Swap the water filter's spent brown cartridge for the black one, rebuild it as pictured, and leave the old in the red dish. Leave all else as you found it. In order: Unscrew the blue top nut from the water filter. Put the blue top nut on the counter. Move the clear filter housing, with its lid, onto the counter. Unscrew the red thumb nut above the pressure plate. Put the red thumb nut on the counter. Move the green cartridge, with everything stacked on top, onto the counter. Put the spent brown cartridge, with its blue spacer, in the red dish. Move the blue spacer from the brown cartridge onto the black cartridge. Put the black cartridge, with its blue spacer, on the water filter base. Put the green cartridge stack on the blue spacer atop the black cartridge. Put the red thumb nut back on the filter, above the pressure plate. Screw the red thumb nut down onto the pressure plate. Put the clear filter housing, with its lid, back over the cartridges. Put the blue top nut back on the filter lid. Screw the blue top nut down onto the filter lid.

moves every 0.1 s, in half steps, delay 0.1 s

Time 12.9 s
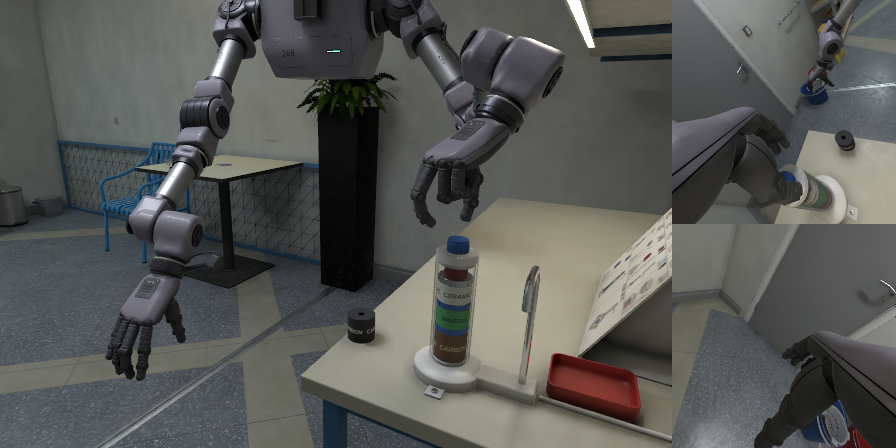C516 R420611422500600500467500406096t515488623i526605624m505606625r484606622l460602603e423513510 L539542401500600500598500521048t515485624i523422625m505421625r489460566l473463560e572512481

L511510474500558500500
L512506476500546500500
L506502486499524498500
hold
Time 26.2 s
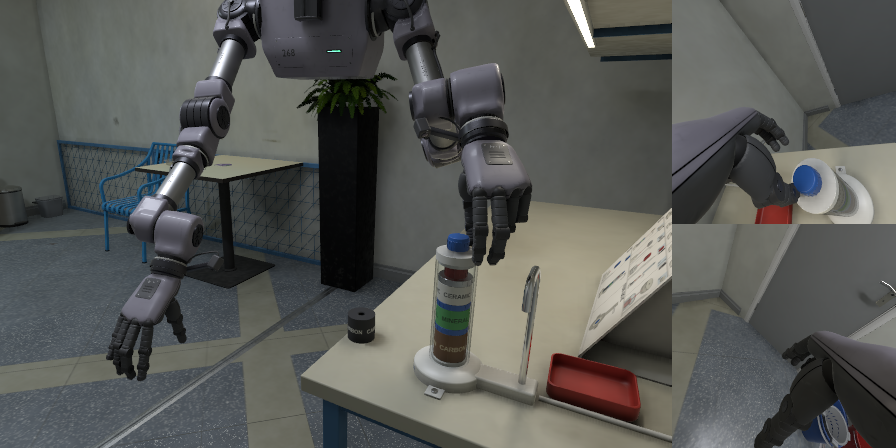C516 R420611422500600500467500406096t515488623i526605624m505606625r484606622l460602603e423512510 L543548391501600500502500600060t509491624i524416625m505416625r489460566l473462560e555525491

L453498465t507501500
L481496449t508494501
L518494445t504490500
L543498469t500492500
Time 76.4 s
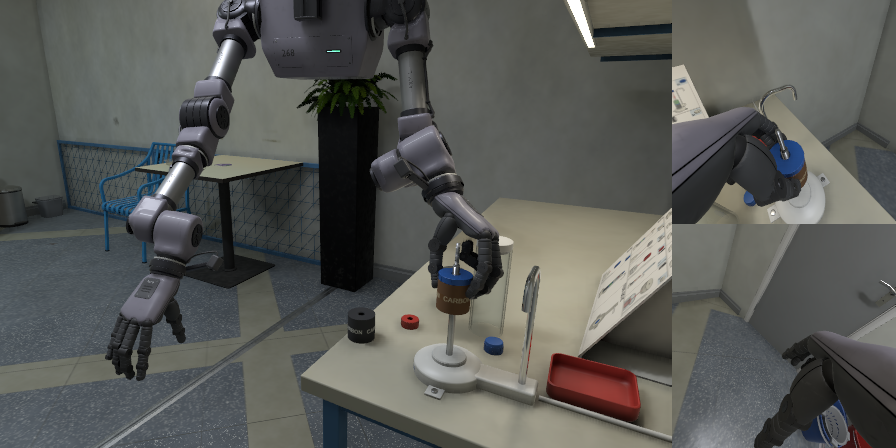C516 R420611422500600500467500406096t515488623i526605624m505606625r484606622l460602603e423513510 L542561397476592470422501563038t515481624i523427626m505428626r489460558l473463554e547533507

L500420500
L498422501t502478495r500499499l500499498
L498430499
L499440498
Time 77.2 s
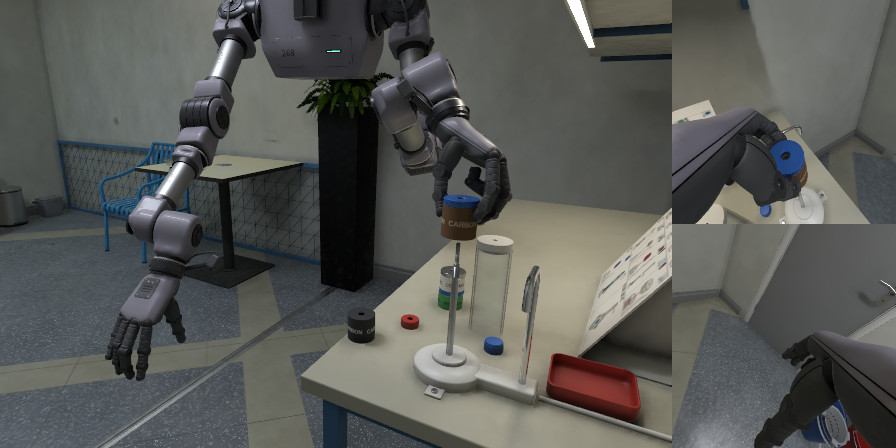C516 R420611422500600500467500406096t515488623i526605624m505606625r484606622l460602603e423513510 L542538398476592470422501563038t515481624i523427626m505428626r488458556l472461551e547531500

L518482497500504500500
L538466495500508500500
L560468498500510500500
L572482505500512500500
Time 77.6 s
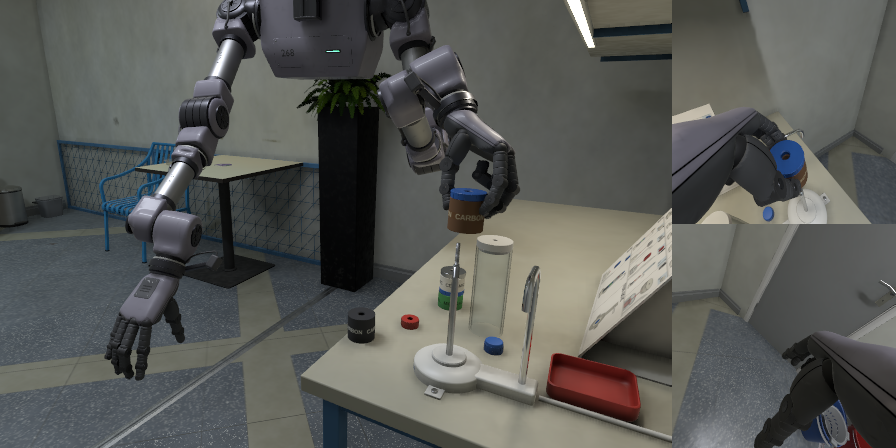C516 R420611422500600500467500406096t515488623i526605624m505606625r484606622l460602603e423513510 L547534397475592470425501566038t515481624i523427626m505428626r488458556l472461551e559528499

L583508508500516500500
L587534505500520500500
L582554497500522500500
L574568489501524502500
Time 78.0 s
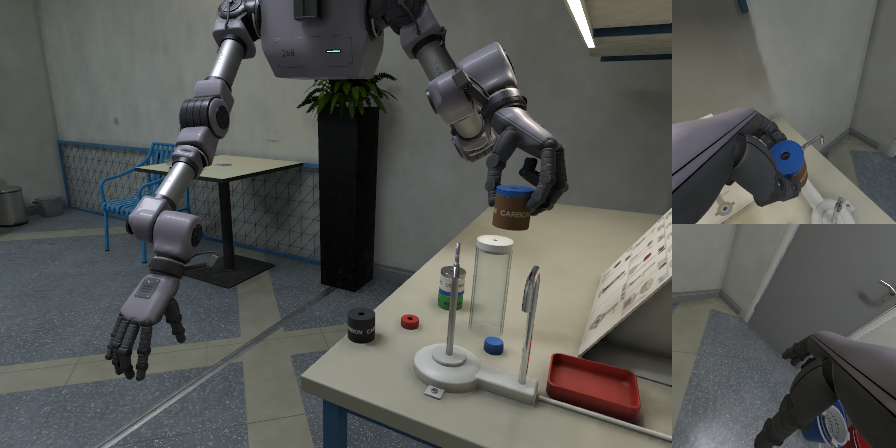C516 R420611422500600500467500406096t515488623i526605624m505606625r484606622l460602603e423513510 L565537398472592474434501575038t515481624i523427626m505428626r488458556l472461551e587517506

L562578478501524502500
L556584472498524501500
L546588464498522501500
L541592461498522501500
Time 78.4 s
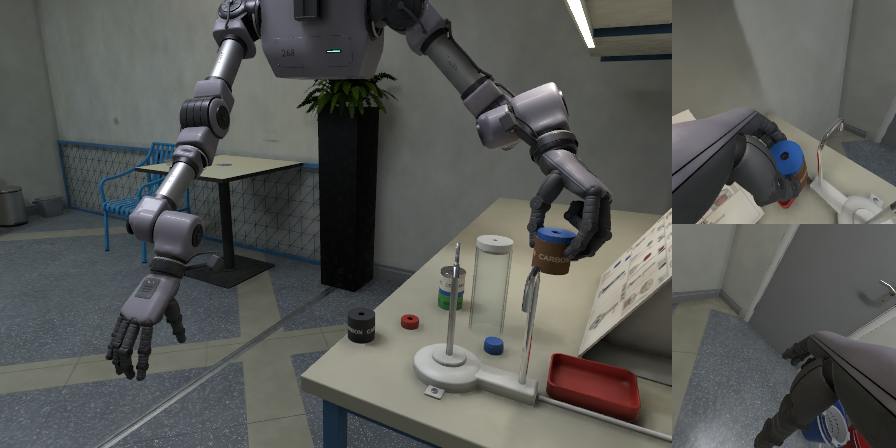C516 R420611422500600500467500406096t515488623i526605624m505606625r484606622l460602603e423513510 L576552394467592480447500585038t515481624i523427626m505428626r488458556l472461551e593513507

L528590461498520501500
L521590463499518498500
L511580474499514498500
L504568484499508498500
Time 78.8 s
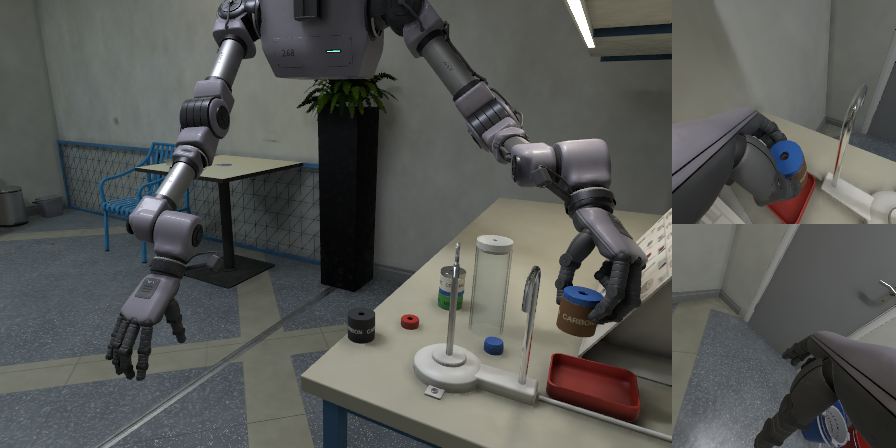C516 R420611422500600500467500406096t515488623i526605624m505606625r484606622l460602603e423513510 L583571386464592485461500592038t515481624i523427626m505428626r488458556l472461551e584516497

L500538494499504498500
L498514499
hold
hold
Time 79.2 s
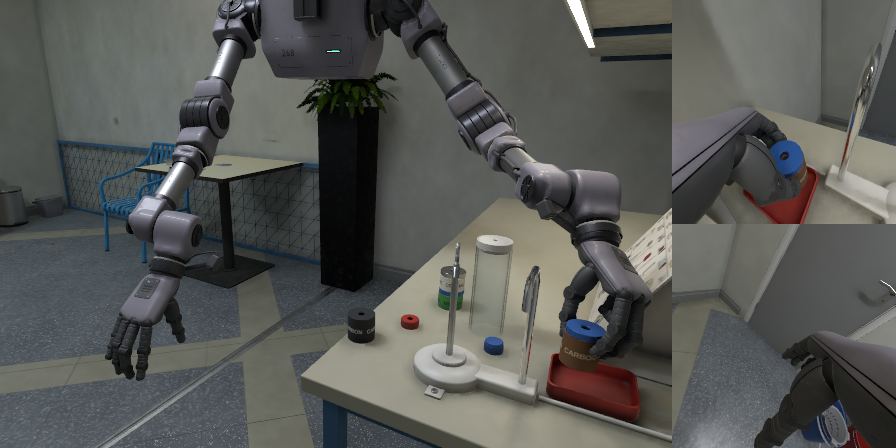C516 R420611422500600500467500406096t515488623i526605624m505606625r484606622l460602603e423513510 L584580384464592486465500594038t515481624i523427626m505428626r488458556l472461551e578516492

L502508501
L507518502
L507534502
L502546499
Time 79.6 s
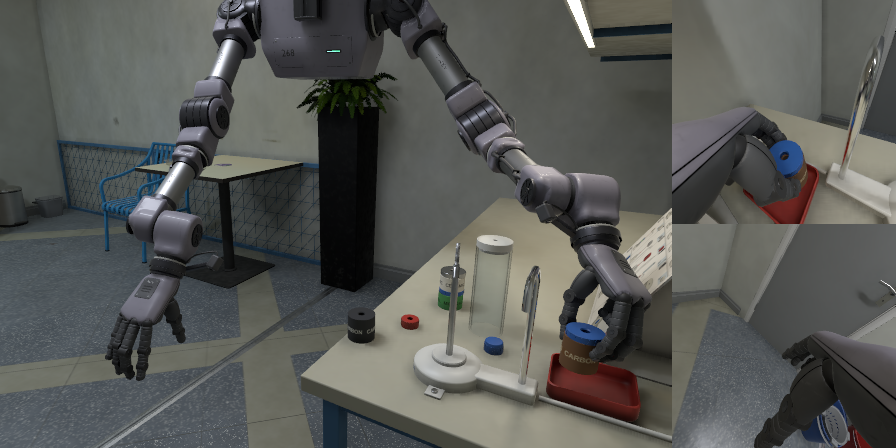C516 R420611422500600500467500406096t515488623i526605624m505606625r484606622l460602603e423513510 L585583385464592486465500594038t515481624i523427626m505428626r488458556l472461551e577516490

L498546501
L498536501
L502518499500498500500
hold
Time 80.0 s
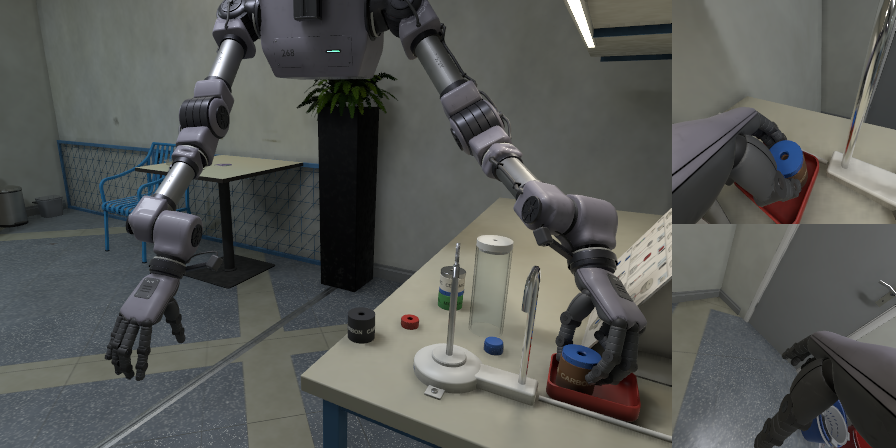C516 R419611422500600500467500406096t515488623i526605624m505606625r484606622l460602603e423513510 L585592385464592486465500594038t515481624i523427626m505428626r488458556l472461551e572516486

L500500500500500500500
hold
hold
Lt501483497i499509498m500508497r500499500l500499500
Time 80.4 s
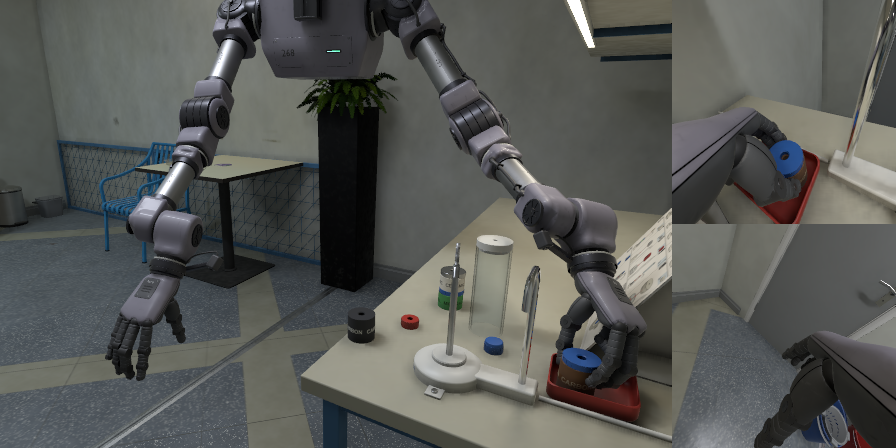C516 R420611422500600500467500406096t515488623i526605624m505606625r484606622l460602603e423513510 L585592385464592486465500594038t515481624i523427626m505428626r488458556l472461551e572516486

Lt500494499i500503499m500503499
Lt500501500i500499500m500499500r500501500l500501500
Lr500501500l500501500
Li500499500m500499500
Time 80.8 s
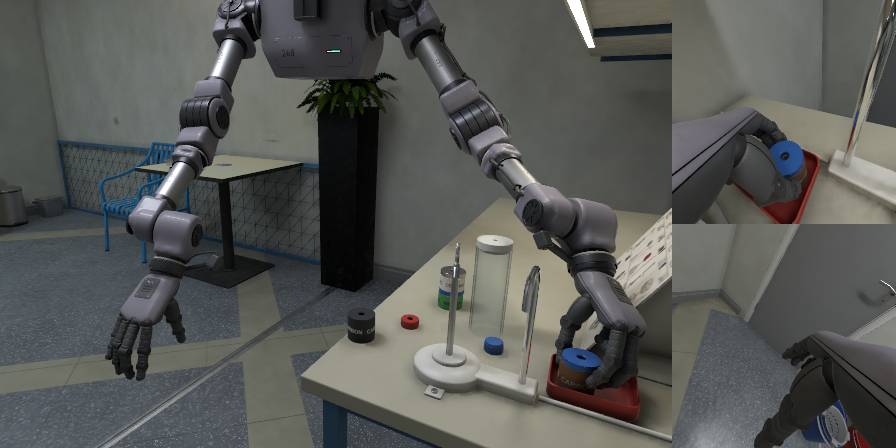C516 R420611422500600500467500406096t515488623i526605624m505606625r484606622l460602603e423513510 L585592385464592486465500594042t514483624i523426626m505427626r488458556l473461551e572516486

Lt501500500i500499500m500499500
Lt500502500i500497500m500497500
Lt500506500i501493500m500492500r500501503l500500502
Lt500509500i501491500m500490500r500501505l500501505
Lt500508500i501491500m500491500r500501507l500501506
Lr500501506
